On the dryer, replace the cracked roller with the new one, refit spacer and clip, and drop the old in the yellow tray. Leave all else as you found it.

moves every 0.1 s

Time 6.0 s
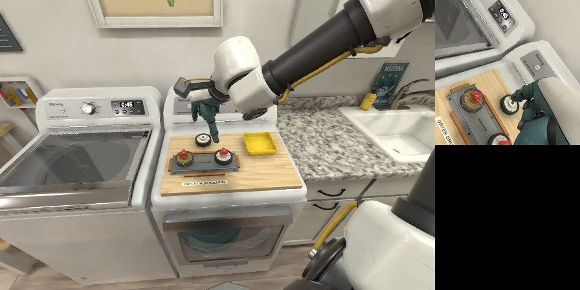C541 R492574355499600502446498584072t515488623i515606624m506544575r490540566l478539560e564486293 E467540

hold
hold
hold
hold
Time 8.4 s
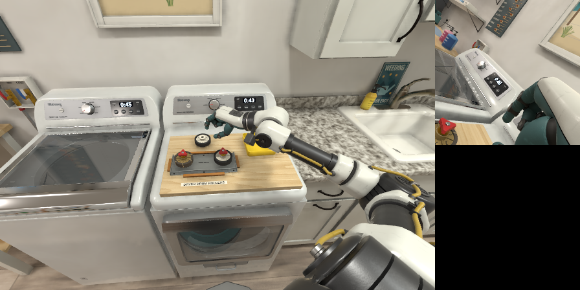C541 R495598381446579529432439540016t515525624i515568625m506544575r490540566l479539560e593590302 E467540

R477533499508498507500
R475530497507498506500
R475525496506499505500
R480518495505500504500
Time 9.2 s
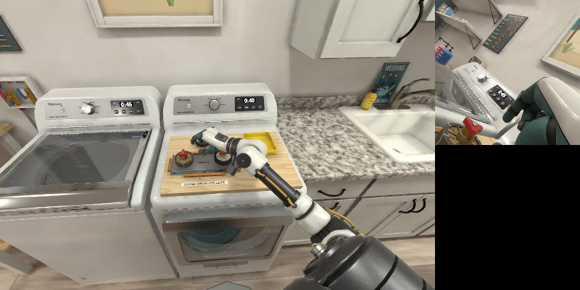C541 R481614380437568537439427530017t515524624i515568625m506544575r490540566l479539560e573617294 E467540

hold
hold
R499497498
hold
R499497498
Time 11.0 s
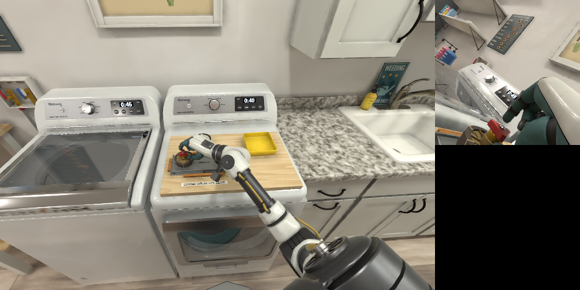C541 R469622381435567536439426529017t515524624i515568625m506544575r490540566l479539560e555627291 E467540

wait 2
R500499499i500496500
R500499499500501500500
Ri500496500
Ri500496500
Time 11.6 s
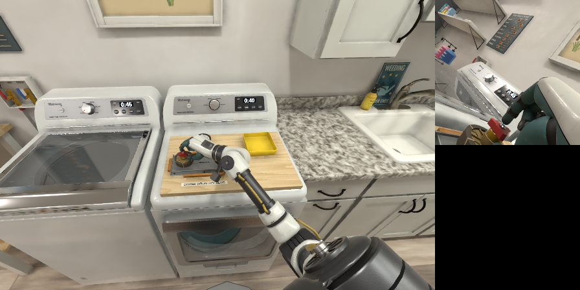C541 R469623381436567537440426529015t515524624i516565625m506544575r490540566l479539560e555627291 E467540

Ri500496500
Ri500496500
Rt500505499i500496499m500500499
Rt502520495i503482493m500500497r500500498l500500498
Rt504535486i507467483r500500497
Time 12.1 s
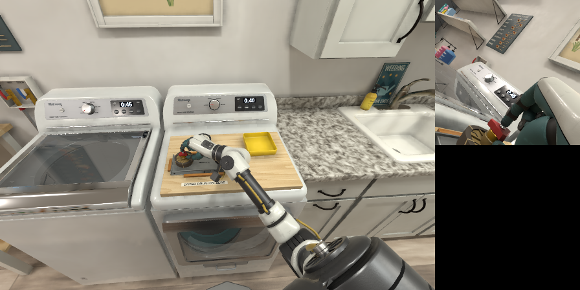C541 R469622381435567537440426529009t515528624i516561625m506544573r490540566l479539559e555627291 E467540

Rt506543477i510459473m500500497r500500497l501500497
Rt505540479i508464477m500500497r500500497
Rt505538480i508464476m500500497r500500497l501501497
Rt505538478i508463475m500500497r500500497
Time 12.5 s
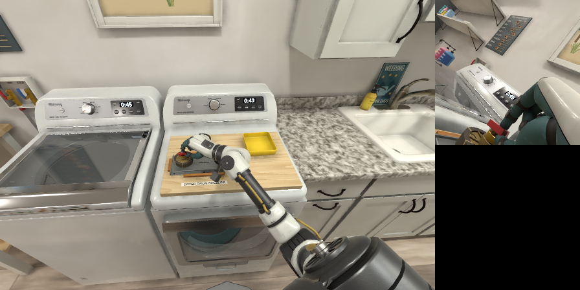C541 R469622381435566537440425529000t516534622i517555623m506544570r490540562l479539556e555627292 E467540

Rm500500497r500500497l500500498
R499502500i508463475m500500497r500500497l500500498
hold
Rt505537479m500500497r500501498l500501498
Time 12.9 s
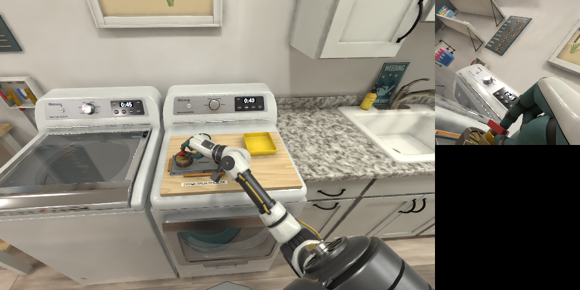C541 R469621381435566537441425528000t516535622i517555623m506544566r491540558l479540553e555627291 E467540

hold
Rt502520492i503479490m500500499
R500501499t500500499i500499500m500500502r500499501l500499501
R500500499498500496500t500498500i499502500
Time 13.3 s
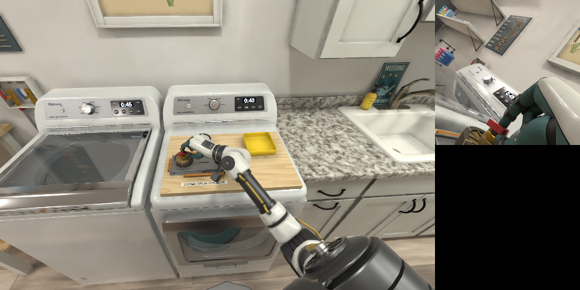C541 R469622381435567537440425529002t516534622i517558624m506544565r491540558l479540552e555627291 E467540

R499498499497500493500t500496500i499503500
R498497500495500490500t500488501i499511500m500500502r500500502l500500502
R497497500493500486500t500483501i499518501m500499505l500500503
R495496500492500484500t499488501i498516501m500499505r499501504l501499503
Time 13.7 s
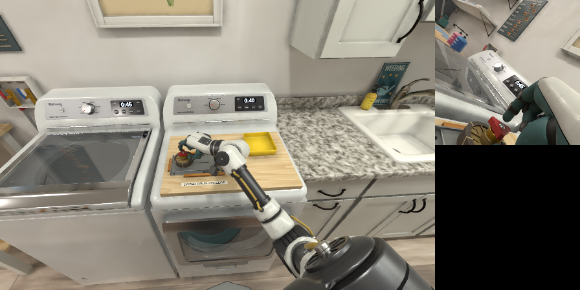C541 R469622381444576532431436533018t516523623i516569624m506544568r491540560l478540554e551627293 E467540

R495495501492500483500t500495501i499507501m500500505r499500504l501499503
R495496501491500482500t500500501m500500503r500499503
R496497501491501482500m500500502r500500502l500500502
R496496500491501483500i500499500r500500502
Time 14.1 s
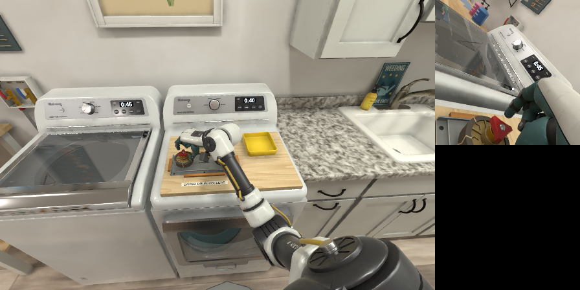C541 R468622381467592521417461541026t515518624i515576625m506543573r490540564l479539558e538625300 E467540

R495496500492500483500m500500501l500500502
R495496500492500482500r500500502
R495497500492500482500
R496497500492500484500
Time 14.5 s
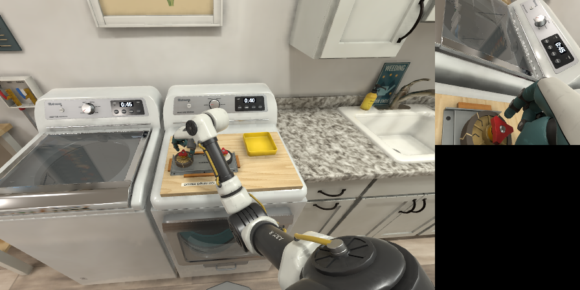C541 R468621381490599509411487544026t515518624i515575625m506543574r490540566l479539560e522619306 E467540

R497498499494500488500
R499498498496500493500
R499498498
R500497499500500499500
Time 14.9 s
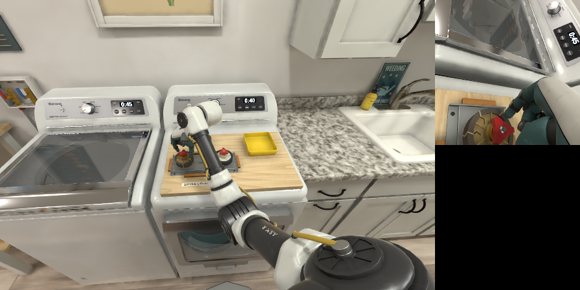C541 R467621381499600504410497544026t515518624i515575625m506543574r490540566l479539560e515615308 E467540

hold
hold
R499500498500502500500t500504500i500496500
R500500498500504500500m500500499r500501499
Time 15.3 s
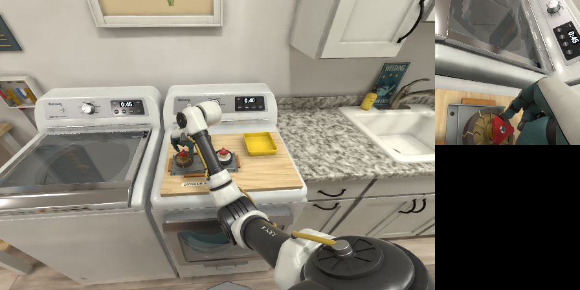C541 R467621381499600504411498546023t515520624i515573625m506543574r490540566l479539560e514615308 E467540

R500500498500504500500t500504500i500496500m500501500r500501500
Rt500504500i500495500
Rt500504500m500500501
Rt500504500i500495500
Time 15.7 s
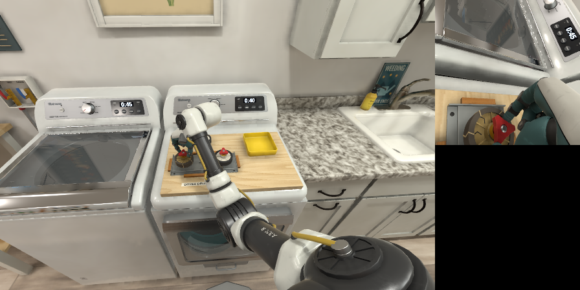C541 R468622381500600504412498548017t515524624i515569625m506544574r490541566l479539560e514616307 E467540

Rt500504500i500495500
Rt500501500i500498500
Rt500506498i501495498m500500498r500500499l500501499
Rt500510497i501491497m500500497r500500497l501500497
Rt500512497i501490497m500500497l501500497
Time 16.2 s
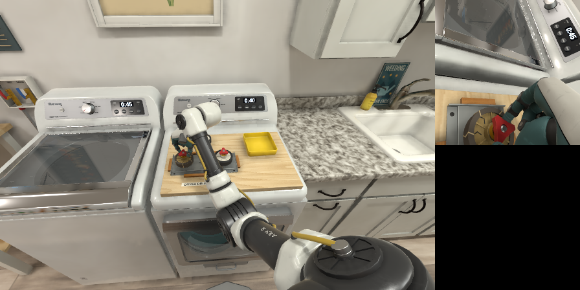C541 R468622381500600504412498548014t515526624i516567625m507544573r490541565l479539558e514616307 E467540

Rt501511498i501490498m500500497r500500497l501501497
Rm500500497r500500497l501500497
Rm500500497r500500497l500500498
Rm500500497r500500497l500500498
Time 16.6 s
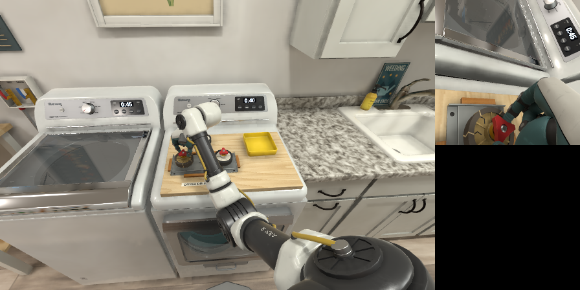C541 R468622381500600504412498548014t515526624i515566625m507544569r490540561l479539555e514616307 E467540

hold
Rm500500497r500501497l500501498
R499494498
R499485498m500500497l500501498
R499479502m500501498r499501499
